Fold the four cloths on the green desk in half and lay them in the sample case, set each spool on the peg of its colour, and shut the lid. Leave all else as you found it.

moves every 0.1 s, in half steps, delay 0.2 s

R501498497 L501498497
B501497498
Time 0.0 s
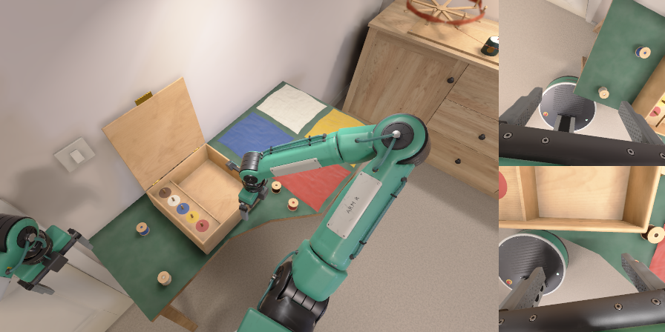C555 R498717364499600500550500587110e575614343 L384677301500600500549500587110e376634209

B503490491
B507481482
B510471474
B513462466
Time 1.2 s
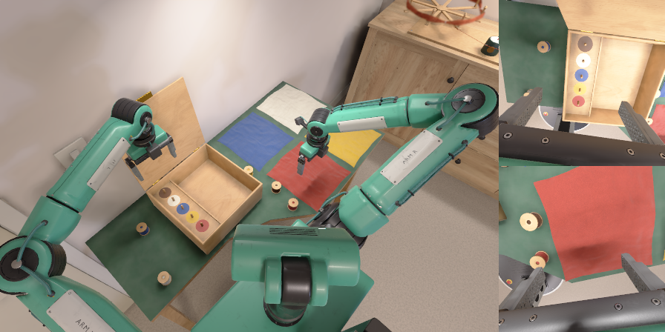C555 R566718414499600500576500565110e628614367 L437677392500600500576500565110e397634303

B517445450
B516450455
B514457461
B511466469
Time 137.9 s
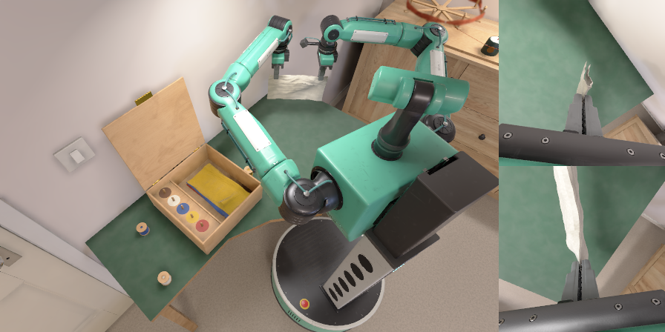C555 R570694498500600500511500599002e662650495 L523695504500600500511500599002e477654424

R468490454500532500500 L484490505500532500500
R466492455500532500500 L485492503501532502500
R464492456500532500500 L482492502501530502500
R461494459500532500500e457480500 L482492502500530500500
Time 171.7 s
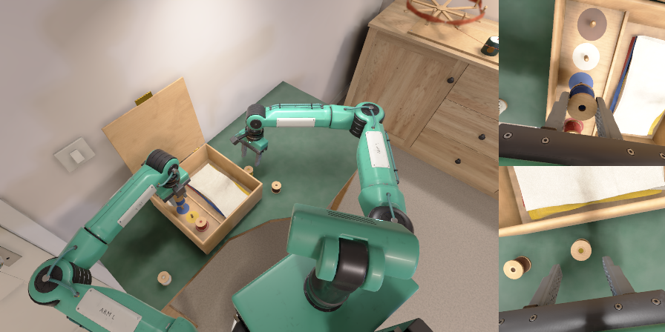C555 R495732422488598487426500567059e595675418 L432721371500600500567500574036e386671290

R498512494 L501506494
R498518494 L501510494
R498520494 L502512496
R498522494 L501512497
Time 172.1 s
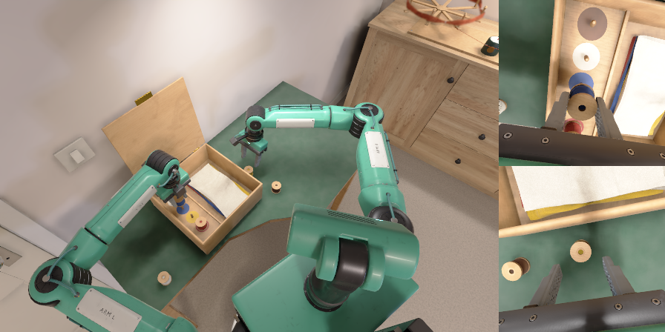C555 R495734421488598487426500567059e594677418 L432723370500600500567500574036e386671290

R498522494 L501512497
R497522492 L501512497
R497522492 L501512497
R497522495500500500497 L501512497
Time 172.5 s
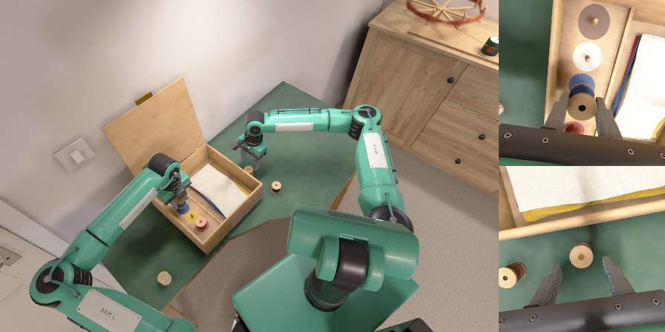C555 R494739421488598487426500567059e593679418 L432726370500600500567500574036e386673290

R497522495 L501512497
R497520492 L502512499
R497520492e491504501 L502512499
R498520494 L502512499
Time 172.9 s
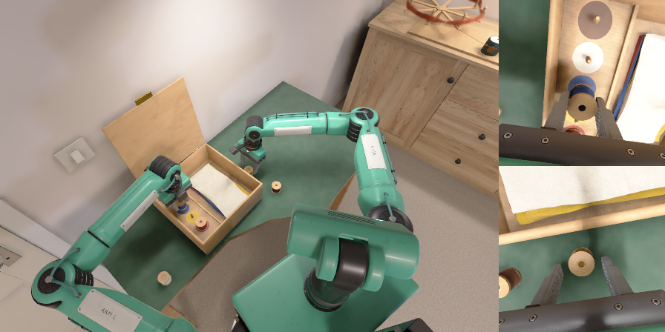C555 R493745419488598487426500567056e592682418 L432729370500600500567500574036e386675290

R498514497 L501512497e501504502
R501508497 L501512497e500502500
R501504497 L501510497e501506502
L501510497e501508502
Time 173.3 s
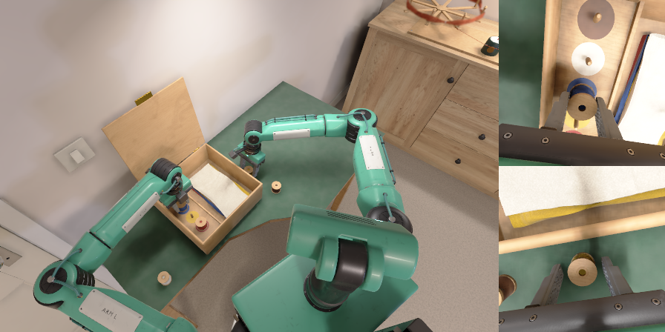C555 R493749419488598487426500567056e591682418 L432732370500600500567500574036e386675290

L502506499e501504504
L502504499
hold
hold
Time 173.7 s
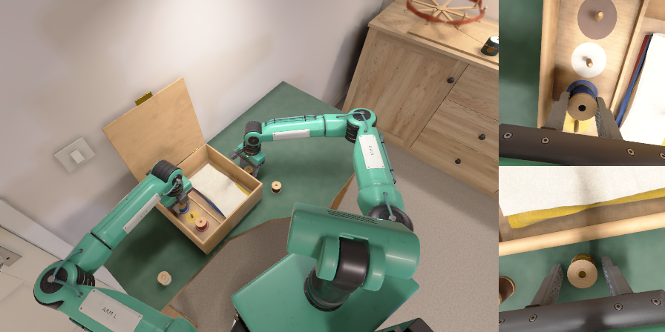C555 R493750418488598487426500567056e592683418 L432734370500600500567500574036e386676290

hold
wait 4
R499498498
hold
hold
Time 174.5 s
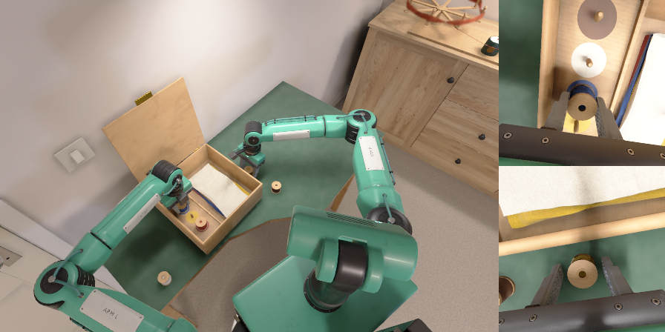C555 R492749419488598487426500567056e591683418 L432734370500600500567500574036e386676290

hold
R501498497500500500494 L502502499500500500511
L502500499
R502498499500500500494
L501494497
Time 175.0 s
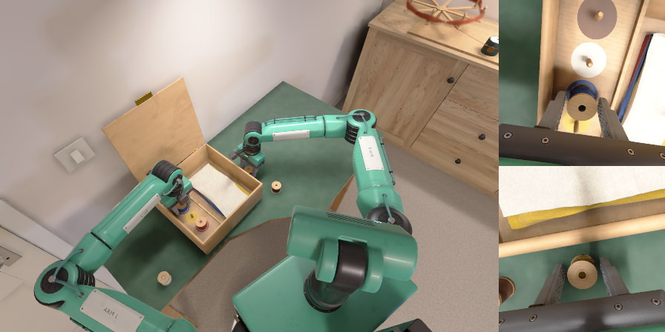C555 R492749418488598487426500567050e591683418 L432734370500600500567500574047e386676290

R501498497500500500494
L499494498
R499498498500500500494 L499490498
L502480499
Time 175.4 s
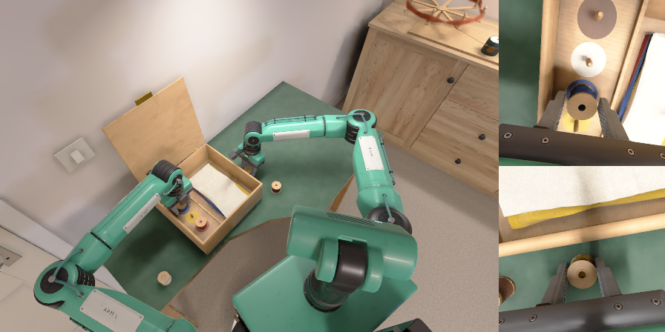C555 R492749418488598487426500567037e591683418 L432733370500600500567500574047e386676290

R502498499 L502468499
R502498499500500500516 L501460497
R502494499 L498466494
R502488499500500500506 L498476489
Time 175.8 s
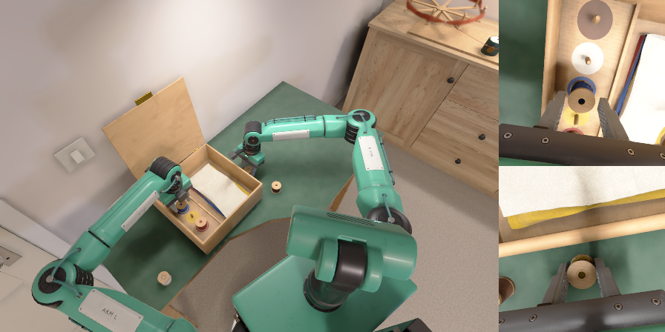C555 R492749419488598487426500567037e591683418 L432727370500600500567500574047e386673290

R504480502500500500494 L494476480
R504474502500500500494 L490468473500500500503
R504466502501500502494 L489470469
R504460502 L489478464
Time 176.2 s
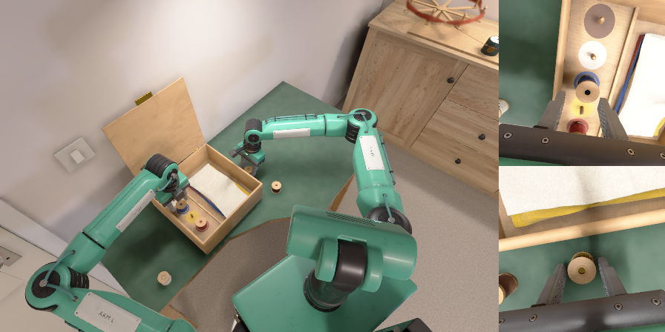C555 R493746419488598486426501567047e592682418 L431721366500600500567500574050e385671286

R503458501 L490488459
R502460499 L488496456
R502460499500502500500 L487498454
R500460500500504500494 L488500453500500500504
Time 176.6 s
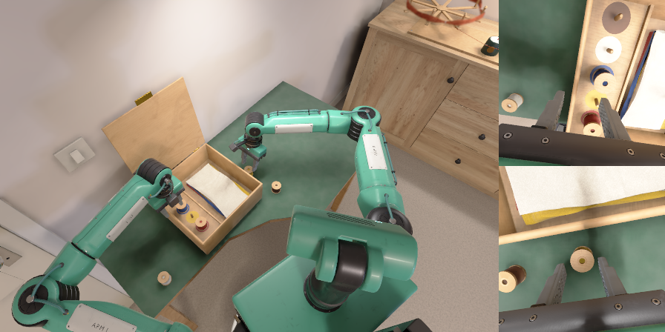C555 R494736420488598487426500567041e593679418 L428719357500600500567500574050e382670278

R497458495500514500500 L490500449
R492458488501524497494e491474501 L489500447
R486456483502528499494 L489500447
R481458479500528500494 L491502446
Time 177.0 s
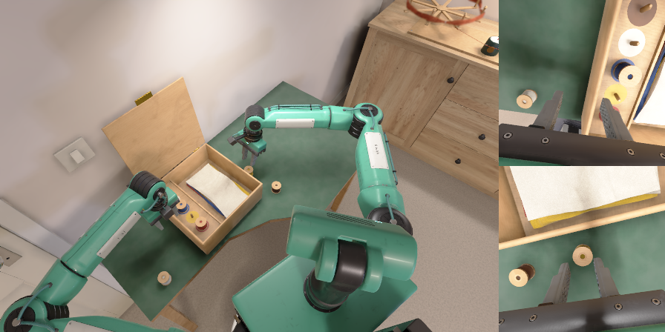C555 R493728419487598488433500575031e593674418 L426719347500600500567500574054e379670267

R476462475500528500494 L491502446
R474466471500528500494 L489500447500500500503
R474476471500528500494 L492500448
R476486470500530500494e474484500 L494502451
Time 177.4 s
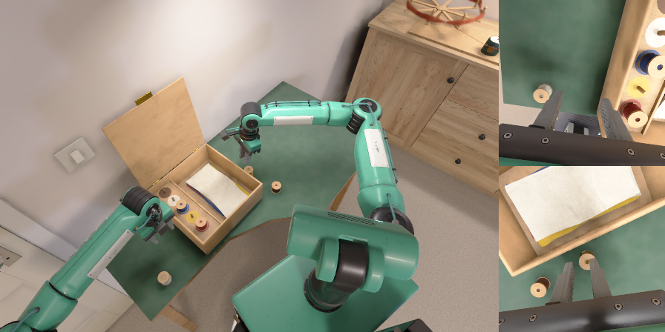C555 R487719413485598492454500589017e589670419 L423719334500600500567499574057e378671255

R473494470500530500494 L494502454e501502458
R472496468500532500496 L495504456e503500460
R471498466500532500497 L496512457e503504460
R468498466500532500497 L497520459500500500503
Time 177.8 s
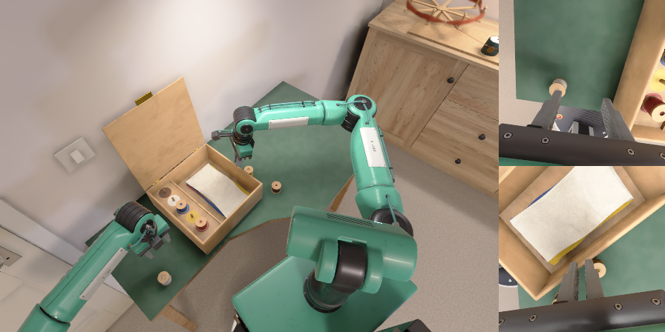C555 R481718406483599496476500597005e583667419 L422721324500600500567499574057e378672244

R466498463500534500500 L497528459
R465500461500532500500 L498532461
R464500459501532502500 L499532465
R462500456500534500500 L501530468
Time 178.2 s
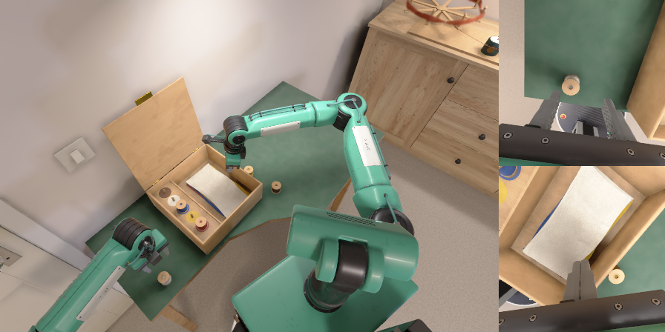C555 R473718399483599500498500600000e574665418 L421726316501600501567499574060e379674234

R459498452500532500500 L502522477
R457500452500532500500 L501514487
R457500452500532500500e435490485 L501506494
R454500449500534500500e433488482
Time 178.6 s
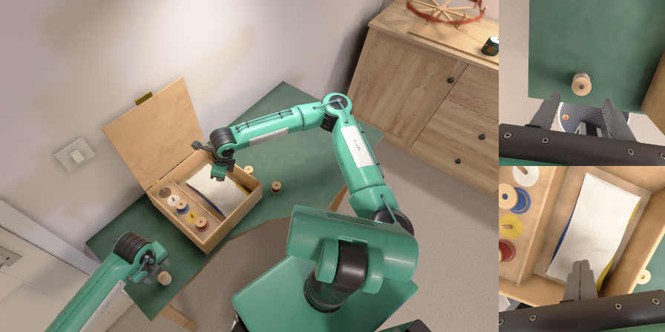C555 R464718389484599504523500597000e562663416 L421732311501600501567499574060e380676228

R452500445499534503500e431490478
R451500444501532502500
R451500444500530500500
R452502445500528500500
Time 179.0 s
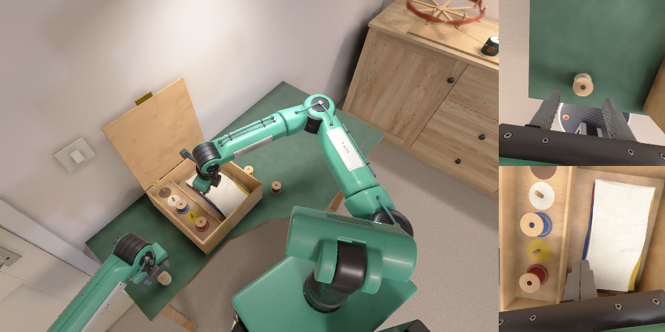C555 R453719377485598509547499588000e546661411 L421732311501600500567499574060e380677228

R458502451500526500500
R465502458498522501500
R476500470499516503500
R486498483501508502500 L504498499
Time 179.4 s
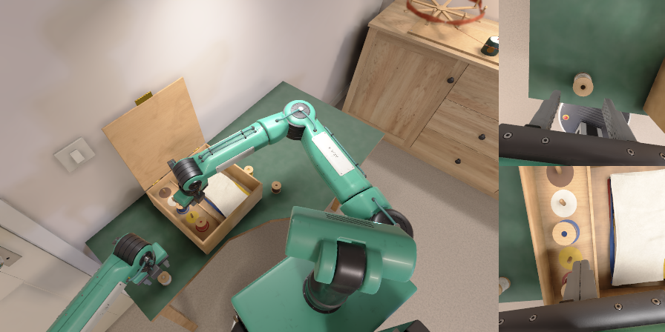C555 R443720366487599511564500577000e532660404 L421732311501600500567499574060e380677228

R495498492500504500500
hold
hold
hold
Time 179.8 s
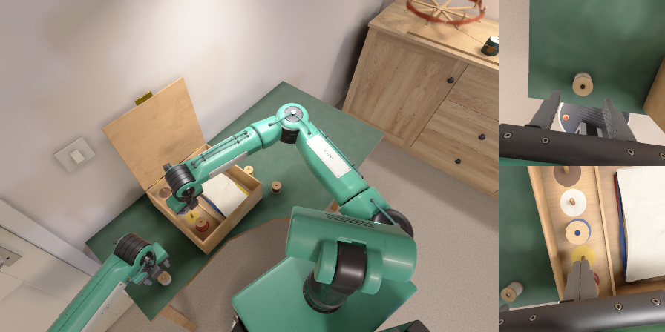C555 R441720363487599512567500574000e529660403 L421732311501600500567499574060e380677228

hold
hold
R506498501e503494501
hold
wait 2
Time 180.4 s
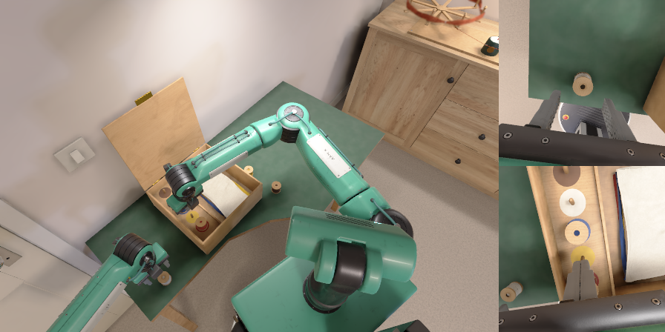C555 R441720363487599512567500574000e529659403 L421732311501600500567499574060e380677228

R508494505500496500508
R516492513500490500524
R527486523501484502500
R535484532501480502517
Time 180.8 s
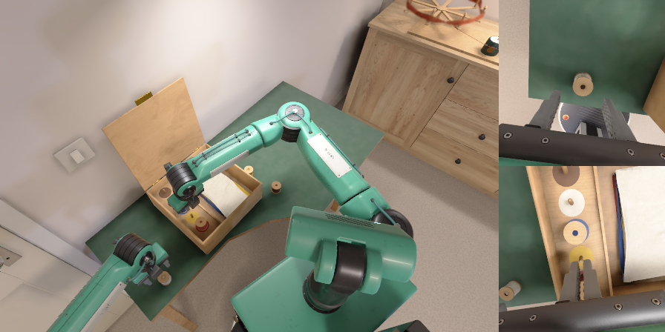C555 R442719365487599511564500577024e531659404 L421732311501600500567499574060e380677228

R540486539500474500500
R542490542500470500500
R542494542500470500500
R540498539500470500504
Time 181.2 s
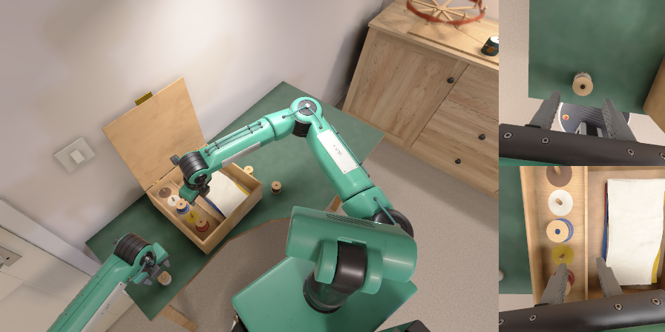C555 R450716373485598509549500587041e543660410 L421732311501600500567499574060e380677228

R538500537500468500500e550506518 L502498499
R537500535500468500500
R535498535500470500500
R534498533500470500504
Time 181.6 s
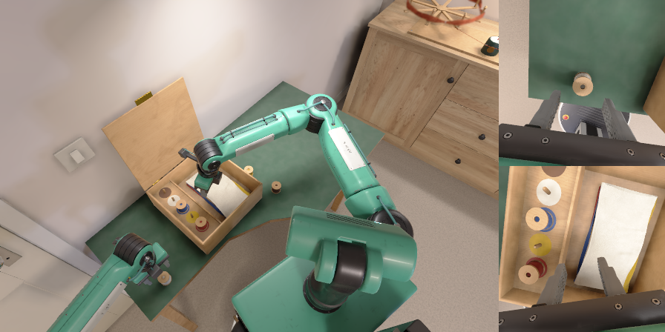C555 R458716382483598505526500597045e554661414 L421732311501600500567499574060e380677228

R535500532500470500500
R535500532500470500500
R534500533500470500500
R534500533500468500505
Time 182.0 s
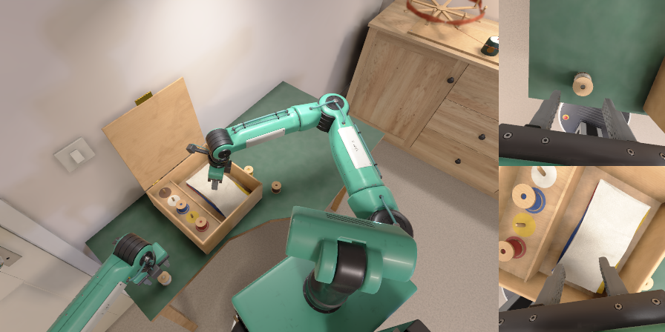C555 R465717389482598501503500600049e564664417 L421732311501600500567499574060e380677228

R535500535500468500500 L502504499
R536500534500470500500e538502504 L503510501
R536500534500470500500 L503516501e499498510
R536500534500470500504 L503522501500500500497
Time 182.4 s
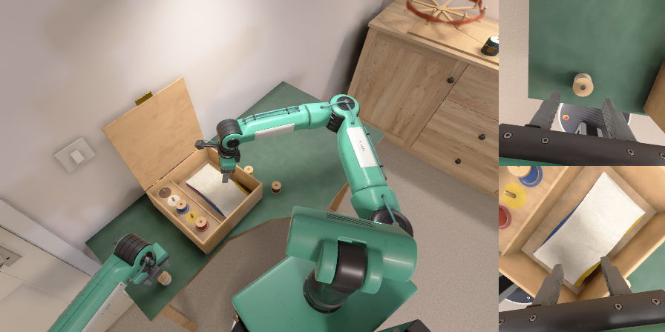C555 R473717397483598496479500598054e574666418 L421733311501600500567499574060e380677228

R537500535500470500500 L503526501
R538502537500468500500 L503528501
R540508539500468500500 L503526501
R541516540500470500500 L503526501
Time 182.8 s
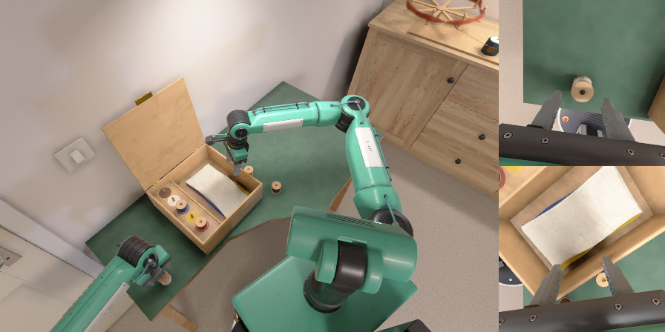C555 R480717405484598492456500590058e582668419 L421739311501600500567499574057e380678229

R542530542500470500500 L503526501
R545542543500470500503 L503526501
R541544540500472500500e532520498 L502526499
R535540535501476502500 L502524499
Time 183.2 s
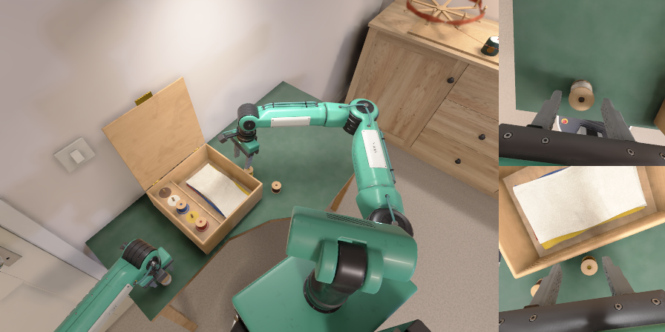C555 R489724415487598488436500577061e590673419 L422746312501600500567499574057e380680230

R525528524503484501500 L503520501
R519520514502490499500 L502514499
R510508508
hold
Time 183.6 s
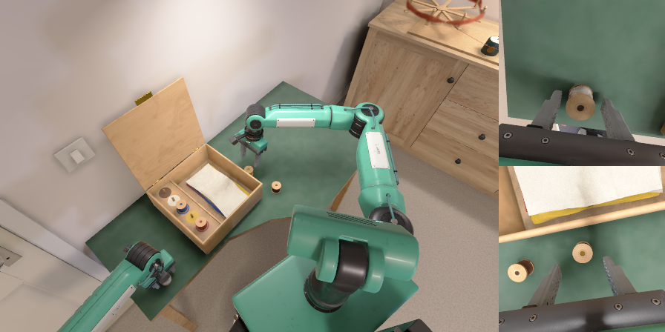C555 R495731421488598487426500567061e595676418 L422750312501600500567500574057e380681230

R501498497500500500500
hold
hold
hold
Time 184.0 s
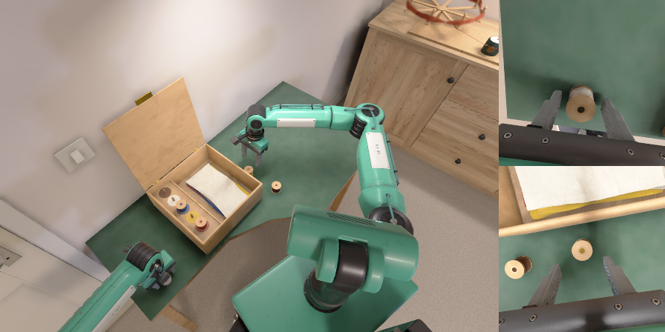C555 R495732421488598487426500567061e595676418 L422750312501600500567499574057e380681230

hold
R499498498
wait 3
R501504497
R501512497500500500497
R499522496
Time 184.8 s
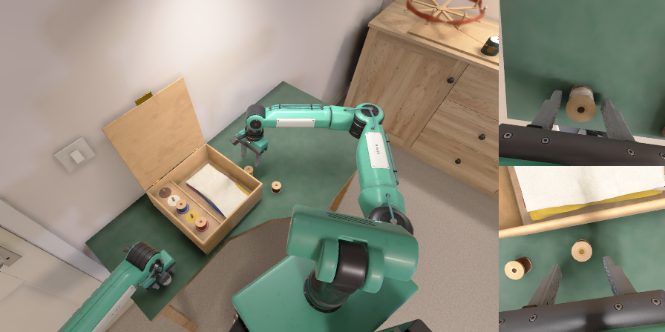C555 R495732421488598487426500567061e594677418 L422750312501600500567499574057e380681230

R498528494
R498530494
R498528494
R497530492
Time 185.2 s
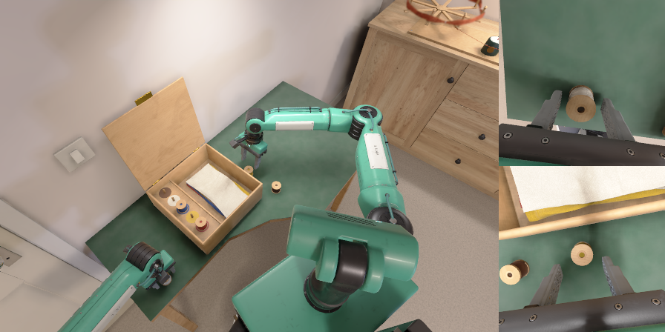C555 R494737421489599487426500567058e594679418 L422750312501600500567499574057e380681230

R497530492
R498528494e496508501
R498528494
R498522494 L502498499
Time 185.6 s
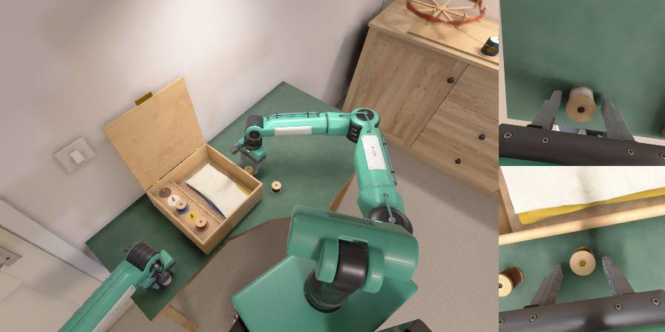C555 R494744419489599487426500567058e593682418 L422750312501600500567499574057e380682230

R498516497
hold
hold
R502498499
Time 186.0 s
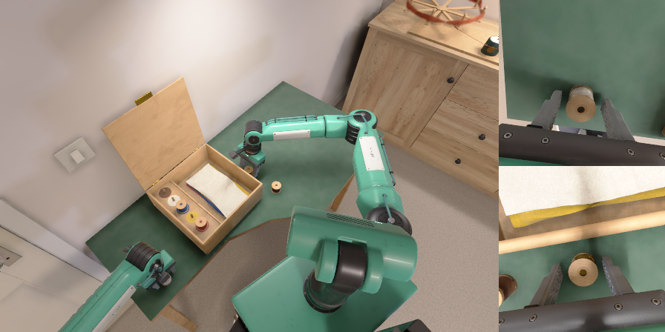C555 R493749419489598487426500567058e592684418 L422750312501600500567499574057e380682230

hold
R502498499500500500494 L502498499500500500494
hold
R502498499501500502494 L502498499500500500494
L502498499501500502494
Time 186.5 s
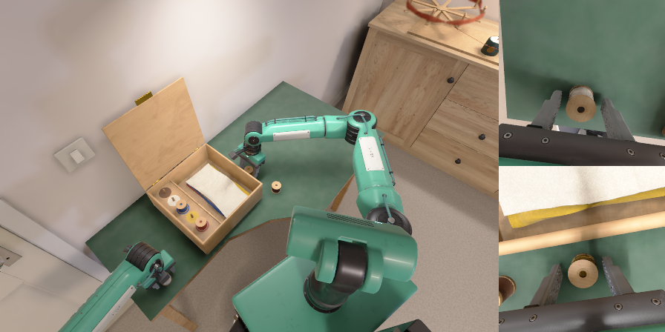C555 R493749419489599487426500567052e592684418 L422750312501600500567499574051e380682230

R502498499500500500494 L502498499501500502494
R502498499 L502500499500500500494
R502498499500500500494 L502500499500500500494
L502498499500500500494
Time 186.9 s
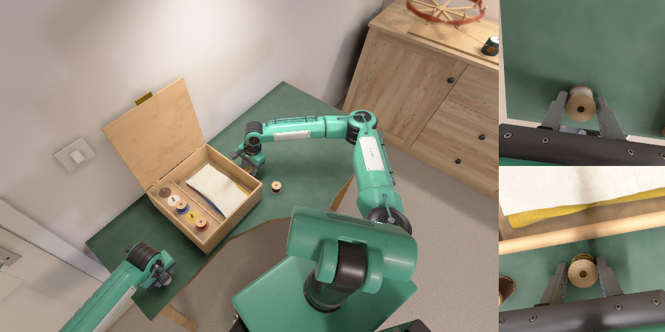C555 R493749419488598487426500567041e592684418 L422750312500600501567500574039e380682230

R502498499500500500494 L502498499500500500494
hold
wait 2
R502494499
R503488501
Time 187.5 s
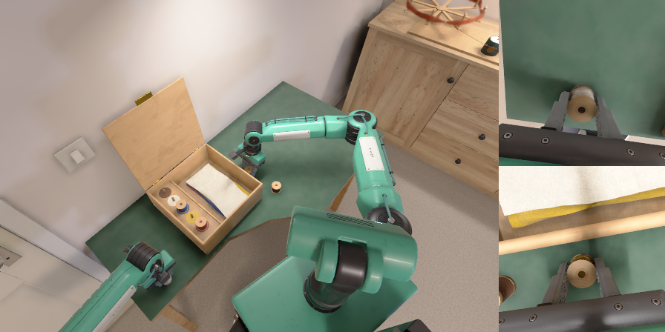C555 R493749419488598487426500567036e592684418 L422751312500600500567500574036e380682230

R504480502
R504474502
R504466502
R504462502
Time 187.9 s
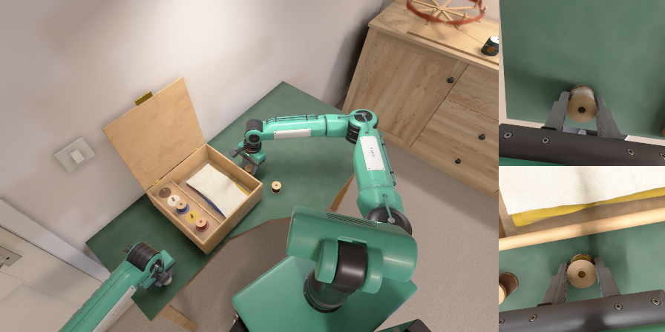C555 R493745419488598487426500567036e593682418 L422751312500600500567500574036e380682230

R503460501
R501458502
R501460502e498478501
R502460499500504500500
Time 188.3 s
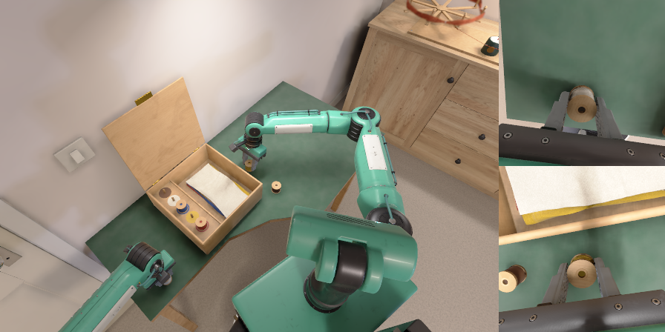C555 R494737420488598487426500567036e593679418 L422751312500600500567500574036e380682230

R498460494500514500500
R491458489500524500500
R487458484500528500500
R481456479500528500500
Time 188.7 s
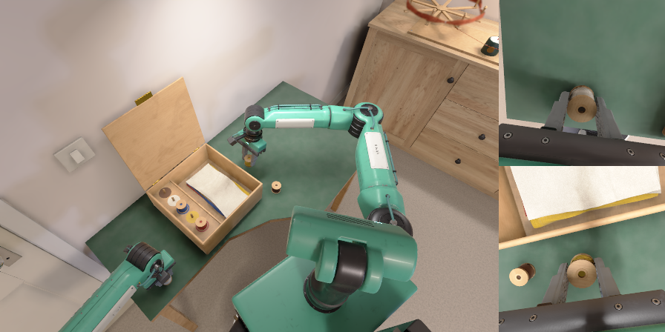C555 R493728419487598488433500574036e593675418 L422751312500600500567500574036e380682230

R478460474500528500500
R477468472500528500500
R475476473500528500500
R474486471500530500500e469484501
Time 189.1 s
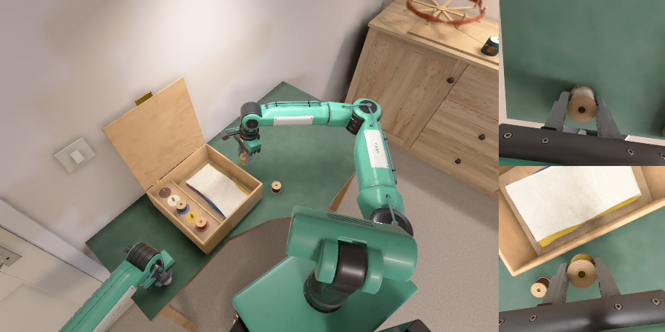C555 R488720414485598492451500587036e590671418 L422751312500600500567500574036e380682230

R473494470500530500500e469486501
R472496468500532500500e469492501
R471498466500532500500e467492500
R470498465500532500500
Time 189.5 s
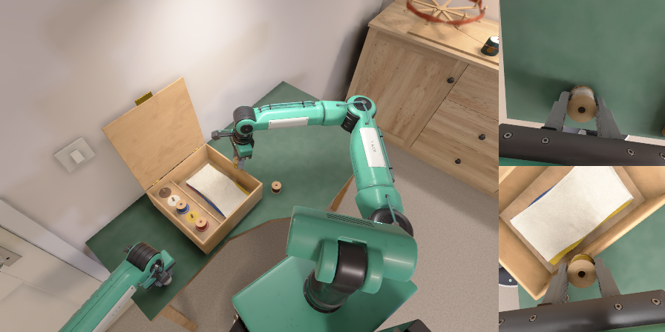C555 R481718407484599495473500596036e583668419 L422751312500600500567500574036e380682230

R469498463500532500500
R464498459501532502500
R463498458501532502500
R462500456498534501500
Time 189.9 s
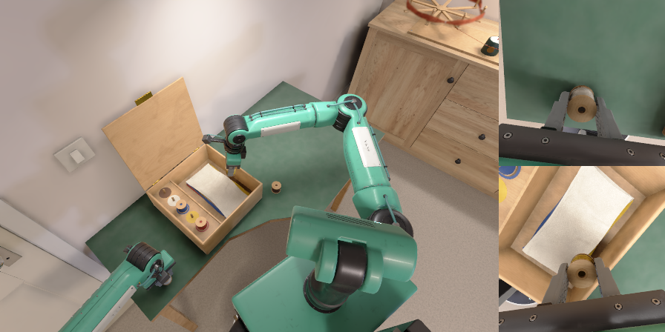C555 R474718399483599500498500600036e575666418 L422751312500600500567500574036e380682230

R459500455498534501500
R458500454500532500500e437486488
R456498450500532500500
R453498447500532500500
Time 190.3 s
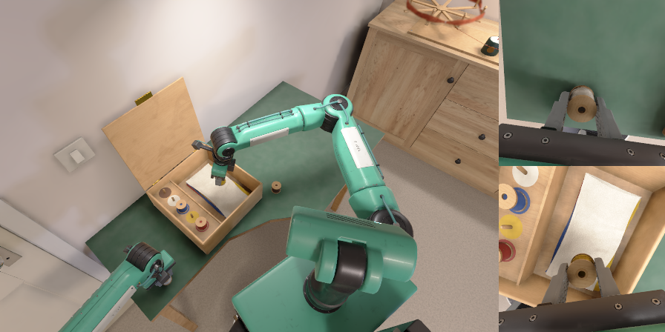C555 R464718389483598504523500597036e562664416 L422751312500600500567500574036e380682230

R452500445500532500500
R452502445501532502500
R452502445501532502500
R455500446500530500500e429488468
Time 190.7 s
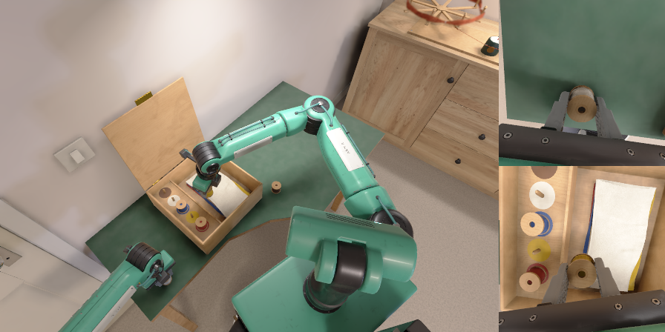C555 R453719377485598508547500588036e546662411 L422751312500600500567499574036e380682230

R458500451500526500500
R464500459500522500500
R476502470498514501500
R486500483499508503500
